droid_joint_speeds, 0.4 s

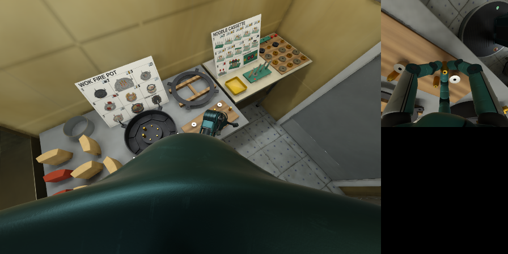R joints 19 2 108 -20 -75 -150, 413 -155 48, 0 0 -100, -64 77 0, 11, tips 0 -14 151, 13 7 151, -11 7 150. Torso joints 730. Base. Camera 90 -1 802, 41 -1 -91, -2 -100 0

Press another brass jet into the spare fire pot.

[-0.37, 0.00, 0.32, 0.00, -0.30, -0.09, 0.87, 0.000, 0.005, -0.004, -0.006, -0.003, -0.006, 0.005, -0.001, -0.005, 0.000, 0.000, 0.000, 0.000]
